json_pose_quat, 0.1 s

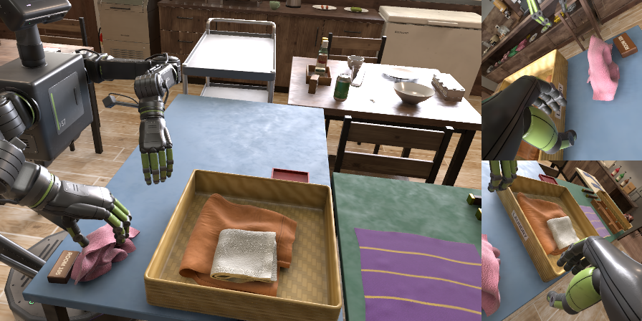R 436 -517 176, 8 5 -100, 83 54 10, 42, tips 15 18 124, 21 76 125, 4 75 125, -12 76 122, -28 78 109. L 431 -232 122, 5 -11 -99, -35 93 -12, 41, tips 15 -19 124, 21 -75 125, 4 -75 125, -12 -76 122, -28 -77 109. Base. Camera 733 -1009 667, -8 85 -52, 99 13 5
{"right": {"position": [0.436, -0.517, 0.176], "rotation": [0.024, 0.476, 0.878, 0.042], "gripper": 0.042, "thumb": [0.015, 0.018, 0.124], "index": [0.021, 0.076, 0.125], "middle": [0.004, 0.075, 0.125], "ring": [-0.012, 0.076, 0.122], "little": [-0.028, 0.078, 0.109]}, "left": {"position": [0.431, -0.232, 0.122], "rotation": [0.014, -0.177, 0.982, -0.058], "gripper": 0.041, "thumb": [0.015, -0.019, 0.124], "index": [0.021, -0.075, 0.125], "middle": [0.004, -0.075, 0.125], "ring": [-0.012, -0.076, 0.122], "little": [-0.028, -0.077, 0.109]}, "base": [0.000, 0.000, 0.000]}

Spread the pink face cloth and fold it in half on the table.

{"right": {"position": [0.434, -0.522, 0.175], "rotation": [0.026, 0.535, 0.844, 0.039], "gripper": 0.043, "little": [-0.027, 0.078, 0.109]}, "left": {"position": [0.430, -0.247, 0.114], "rotation": [0.016, -0.183, 0.981, -0.068], "ring": [-0.012, -0.075, 0.122]}}
